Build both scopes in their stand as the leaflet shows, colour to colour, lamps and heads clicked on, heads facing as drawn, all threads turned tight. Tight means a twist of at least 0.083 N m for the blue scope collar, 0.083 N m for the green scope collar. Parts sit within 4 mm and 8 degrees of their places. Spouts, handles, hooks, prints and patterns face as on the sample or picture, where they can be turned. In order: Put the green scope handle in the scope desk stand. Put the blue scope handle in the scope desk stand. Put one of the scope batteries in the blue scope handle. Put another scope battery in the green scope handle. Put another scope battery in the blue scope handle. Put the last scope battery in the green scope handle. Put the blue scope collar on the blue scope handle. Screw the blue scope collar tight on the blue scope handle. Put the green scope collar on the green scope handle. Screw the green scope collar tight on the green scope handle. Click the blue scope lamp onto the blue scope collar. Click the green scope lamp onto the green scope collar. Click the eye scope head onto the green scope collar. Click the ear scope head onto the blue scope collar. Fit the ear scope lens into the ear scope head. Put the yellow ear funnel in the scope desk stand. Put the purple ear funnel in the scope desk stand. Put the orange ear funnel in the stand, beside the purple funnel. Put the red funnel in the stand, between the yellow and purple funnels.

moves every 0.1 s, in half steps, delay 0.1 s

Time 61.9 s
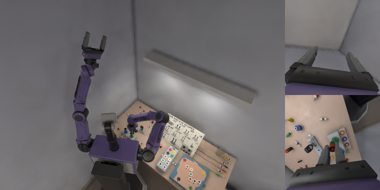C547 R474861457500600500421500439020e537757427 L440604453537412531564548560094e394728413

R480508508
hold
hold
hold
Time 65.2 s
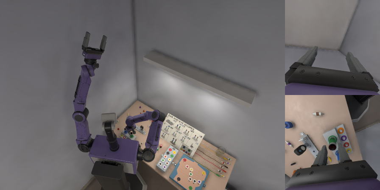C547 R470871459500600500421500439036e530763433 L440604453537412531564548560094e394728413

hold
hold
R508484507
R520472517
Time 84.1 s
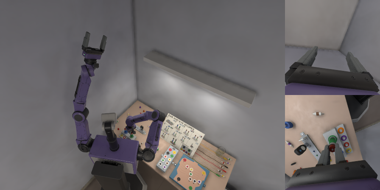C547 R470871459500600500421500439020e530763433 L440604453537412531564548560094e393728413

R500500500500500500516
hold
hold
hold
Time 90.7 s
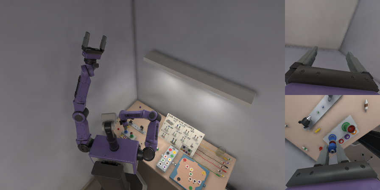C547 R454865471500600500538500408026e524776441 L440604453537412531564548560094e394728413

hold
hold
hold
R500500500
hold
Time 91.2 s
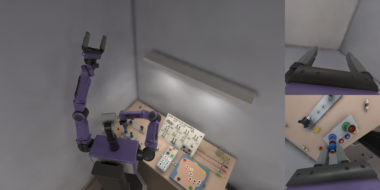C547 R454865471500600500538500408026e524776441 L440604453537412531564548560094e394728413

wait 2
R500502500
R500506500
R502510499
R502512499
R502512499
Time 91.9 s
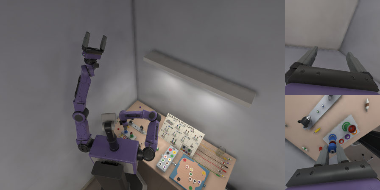C547 R454866471500600500538500408026e524776441 L440604453537412531564548560094e394728413

R502512499
R500512500
R500512500
R500510500
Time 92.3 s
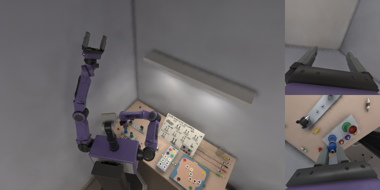C547 R454868471500600500538500408026e524777441 L440604453537412531564548560094e394728413

hold
hold
R500508500
R500512500498506501500
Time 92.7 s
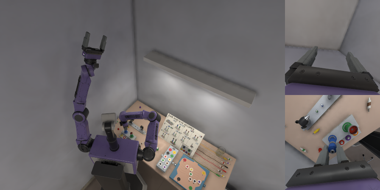C547 R454869471500600500538500408026e524778441 L440604453537412531564548560094e394728413

R500512500498540501500
R500512500498580501500e483482498
R500512500498612501500e475472495
R500512500498626501500e469466492
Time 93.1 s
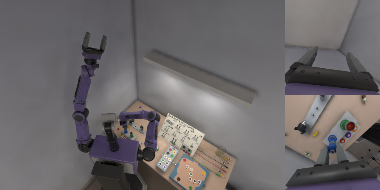C547 R454869471500600500514500401026e522776441 L440604452537412531564548560094e394728413

R500512500498630501500e465464489
R500512500500632500500e462462488
R500512500500632500500e459464487
R500512500500632500500
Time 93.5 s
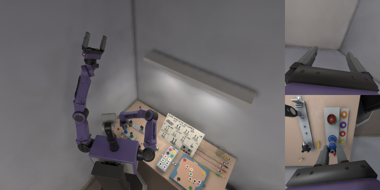C547 R454869471500600500445500416026e517769439 L440604452537412531564548560094e394728413

R500512500498632501500
R500512500498632501500
R500512500498632501500e449468481
R500512500500632500500e449472480
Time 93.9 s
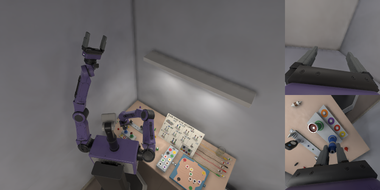C547 R454869471500600500403500475026e510762436 L440604453537412531564548560094e394728413

R500512500500634500500e449476480
R500512500500630500500
R500512500500616500500
R500512500500596500500e472492490
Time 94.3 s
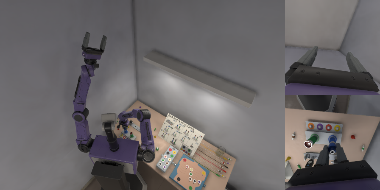C547 R454869471500600500411500546026e502757432 L440604453537412531564548560094e393728413

R500510500500564500500e490500498 Le503500496
R500508500e501502502
R500506500
R500504500
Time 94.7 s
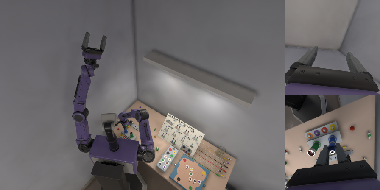C547 R454869471500600500432500574026e499756431 L440604453537412531564548560094e393728413

R500502500
R500500500
hold
hold
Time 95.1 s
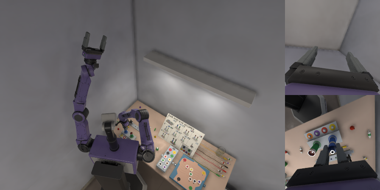C547 R454869471500600500433500574026e499756431 L440604453537412531564548560094e393728413

hold
hold
R500500500500500500512
hold
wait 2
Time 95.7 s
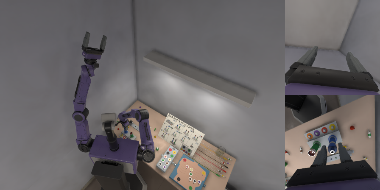C547 R454869471500600500433500574038e499756431 L440604453537412531564548560094e393728413

R500500500500478500500
R500500500500436500500
R500500500500396500500
R502500499500372500500e557530526
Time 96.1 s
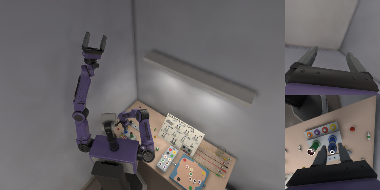C547 R454869471500600500424500565038e500756431 L440604453537412531564548560094e393728413

R500500500501362502500
R500500500501360502500
R500500500500360500500e556544525
R500500500500360500500
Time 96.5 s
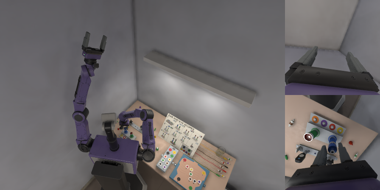C547 R454869471500600500400500497038e509761436 L440604453537412531564548560094e393728413

R500500500500360500500
R501500502500360500500e546548519
R501500502500360500500
R501500502500360500500e540552515
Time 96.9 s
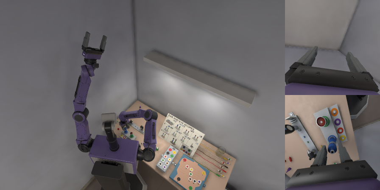C547 R454869471500600500432500427038e517769439 L440604453537412531564548560094e394728413

R500500500500360500500
R500500500501360502500e532550510
R500500500501360502500
R499500498501360502500e529550507
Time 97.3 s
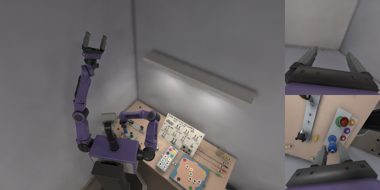C547 R454869471500600500504500400038e523777441 L440604453537412531564548560094e393728413

R500500500500360500500
R500500500500360500500e521550505
R500500500500360500500
R500500500501358502500e519548501
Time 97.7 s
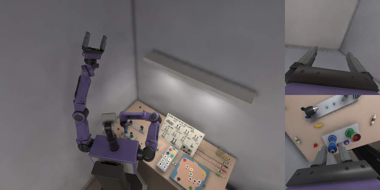C547 R454869471500600499580500441038e528787443 L440604453537412531564548560094e394728413

R500500500501358502500
R500500500501358502500e516546501
R500500500501360502500
R500500500502360499500e511546499
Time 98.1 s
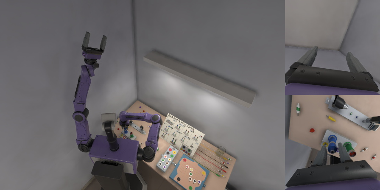C547 R454869471500600499600500506038e530792443 L440604453537412531564548560094e394728413

R500500500502360499500
R500502500500360500500e508544498
R500500500500368500500
R500500500500386500500
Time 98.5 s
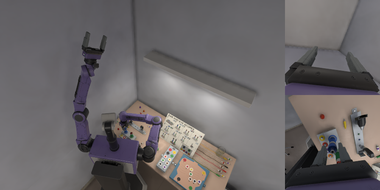C547 R454869471500600500566500575038e531799443 L440604453537412531564548560094e394728413

R500500500501416502500e505526497
R500500500500450500500
hold
hold
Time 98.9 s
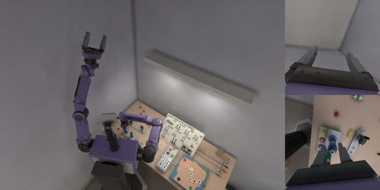C547 R454869471500600500516500599038e532803442 L440604453537412531564548560094e394728413

hold
hold
R500500500500500500462
hold
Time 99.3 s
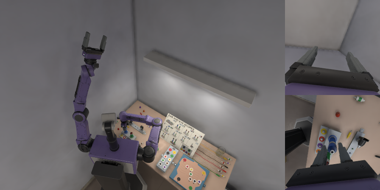C547 R454869471500600500515500599038e532803442 L440604453537412531564548560094e394728413

hold
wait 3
R500508500
R500514500500508500500
R501514497500544500500
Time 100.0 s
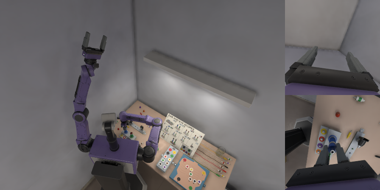C547 R454869471500600500515500599026e532803442 L440604453537412531564548560094e394728413

R502514499500586500500e500486500
R500514500498620501500e498478501
R500514500498634501500e496474502
R500514500498640501500e494470501
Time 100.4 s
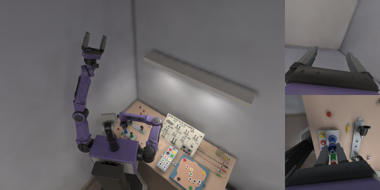C547 R454869471500600500557500582026e531801442 L440604452537412531564548560094e394728413

R500514500500642500500e492468502
R500514500500642500500e492466502
R500514500500642500500e489466501
R500514500500642500500e488464499
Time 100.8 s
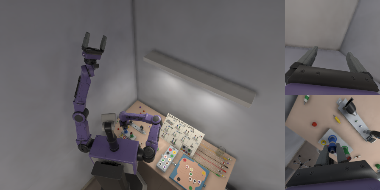C547 R454869471500600500598500517026e530795443 L440604452537412531564548560094e394728413

R500514500500644500500e487464500
R500514500500644500500e484462499
R500514500500642500500e483462498
R501514502500642500500e480460497
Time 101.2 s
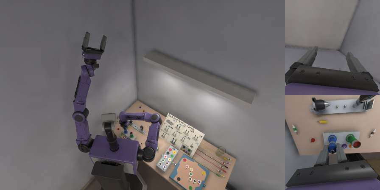C547 R454869471500600500575500434026e527786443 L440604452537412531564548560094e394728413

R501514502498642501500e478460496
R501514502500642500500e475458495
R500514500500638500500e474460493
R500514500500614500500e477468494
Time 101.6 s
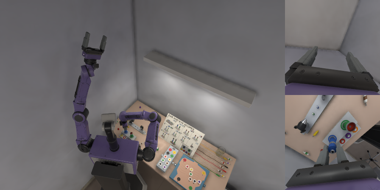C547 R454869471500600500516500401026e525780442 L440604452537412531564548560094e394728413

R502514499500586500500e482476496
R503512501500564500500e485484497
R501512502500552500500
R501512502500548500500
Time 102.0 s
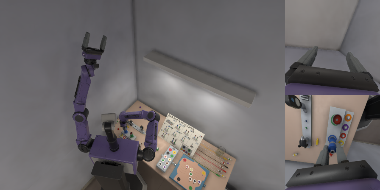C547 R454869471500600500464500407026e521774441 L440604452537412531564548560094e394728412

R500512500500552500500
R502512499500578500500e479480495
R502512499500606500500e470472491
R500512500500628500500e462464488 Le497500504
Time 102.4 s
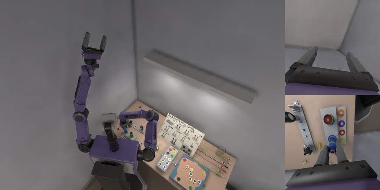C547 R454869471500600500437500422026e519772440 L440604452537412531564548560094e394728412

R500512500498636501500e454460486
R500512500498640501500e450460483
R500512500498642501500e447462481
R500512500498642501500e444466480
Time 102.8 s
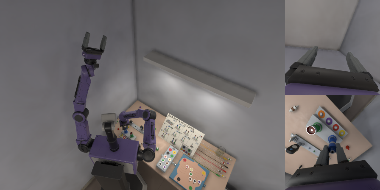C547 R454869471500600500400500496026e511763437 L440604453537412531564548560094e394728413

R502512499500640500500e443468478
R502512499500626500500
R502512499500604500500
R500506500498568501500
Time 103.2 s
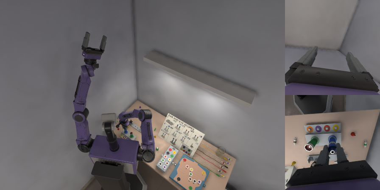C547 R454869471500600501422500562026e503758433 L440604452537412531564548560094e394728413

R500502500
R500500500498516501500
hold
R500500500500502500500
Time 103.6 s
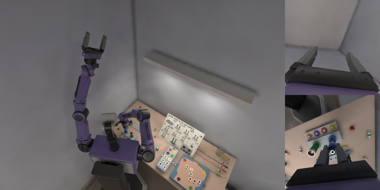C547 R454869471500600500432500574026e501757432 L440604453537412531564548560094e394728413

hold
hold
hold
R500500500500500500512
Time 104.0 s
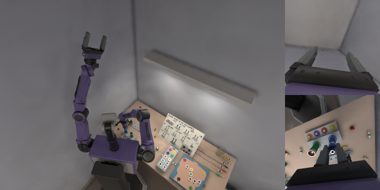C547 R454869471500600500433500574026e501757432 L440604453537412531564548560094e394728413

hold
hold
hold
R500500500500476500500
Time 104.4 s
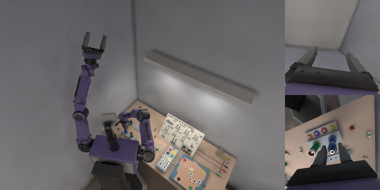C547 R454869471500600500433500574038e501757432 L440604453537412531564548560094e394728413

R500500500500434500500e531516515
R502500499500396500500
R502502499500372500500
R500500500500364500500e557540526
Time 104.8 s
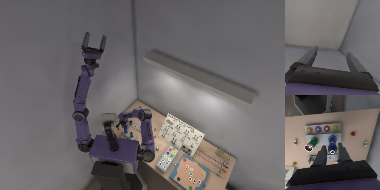C547 R454869471500600500410500544038e504759433 L440604453537412531564548560094e394728413

R500500500500360500500
R501500502500360500500
R501500502500360500500e550548521
R500500500500360500500
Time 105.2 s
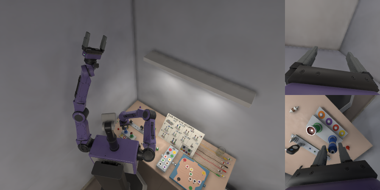C547 R454869471500600500405500468038e513765437 L440604453537412531564548560094e394728413

R500500500500360500500e543550518
R500500500500360500500
R500500500501360502500e536550513
R500500500501360502500
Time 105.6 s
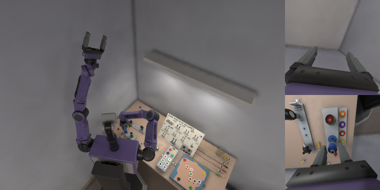C547 R454869471500600500466500406038e521775441 L440604453537412531564548560094e393728413

R500502500501360502500e531550508
R500500500500360500500
R500500500500360500500e524552508
R500500500502360499500
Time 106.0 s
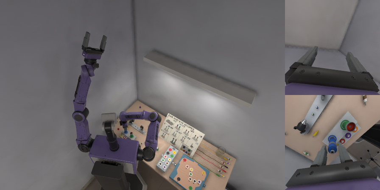C547 R454869471500600499543500410038e526782442 L440604453537412531564548560094e393728413

R500502500500360500500e522550504
R500500500501358502500
R500500500500358500500e517546502
R500500500501360502500 Le503500494
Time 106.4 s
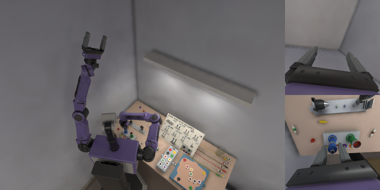C547 R454869471500600500591500458038e528788443 L440604453537412531564548560094e393728413

R500500500500360500500
R500500500500360500500e511542499
R500500500500360500500
R500502500501360502500e510544497
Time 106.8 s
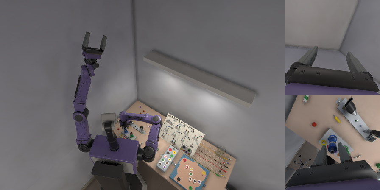C547 R454869471500600499590500544038e531797443 L440604453537412531564548560094e394728413

R500500500501360502500
R500500500501368502500e507540496
R500500500502384499500
R500500500500414500500
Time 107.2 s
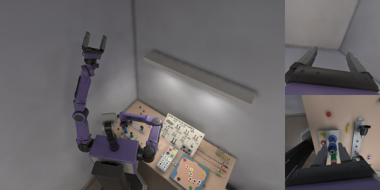C547 R454869471500600500543500590038e532802442 L440604453537412531564548560094e394728413

R500500500500450500500
hold
hold
hold
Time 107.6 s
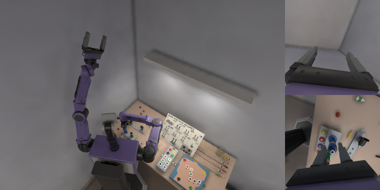C547 R454869471500600500515500599038e532804442 L440604453537412531564548560094e394728413

hold
R502500499500500500462
hold
hold
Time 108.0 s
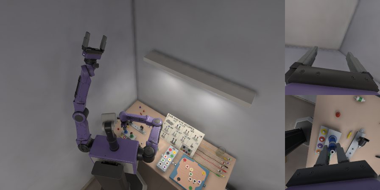C547 R454869471500600500515500599027e532804442 L440604453537412531564548560094e394728413

R500500500
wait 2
R500508500
R500512500500508500500
R500514500500544500500e498502501
R500514500500586500500e498492501
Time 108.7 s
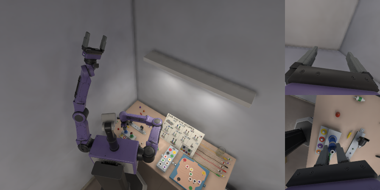C547 R454869471500600500517500599026e532804442 L440604453537412531564548560094e394728413

R500514500500620500500e496482502
R500514500500634500500e495472503
R500514500500640500500e495468503
R500514500500642500500e492468502
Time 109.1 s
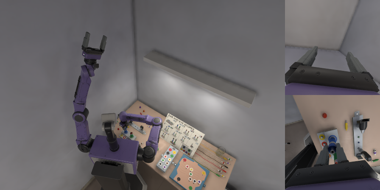C547 R454869471500600500572500569026e531801442 L440604452537412531564548560094e394728413

R500514500498642501500e492466502
R500514500498642501500e489466501
R500514500498642501500e488464502
R500514500500638500500e487466500
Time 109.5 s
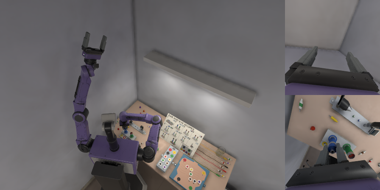C547 R454869471500600500600500498026e530794443 L440604452537412531564548560094e394728413

R500514500500614500500e489474501
R502514499498586501500
R502514499498564501500
R500514500498552501500
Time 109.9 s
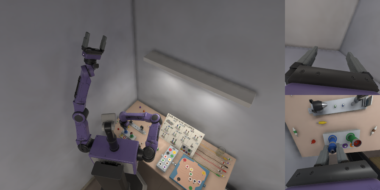C547 R454869471500600500580501441026e529789443 L440604452537412531564548560094e394728413

R500514500499548498500
R500514500499552498500e491492500
R500514500498578501500e490486498
R502514499498606501500e486476499
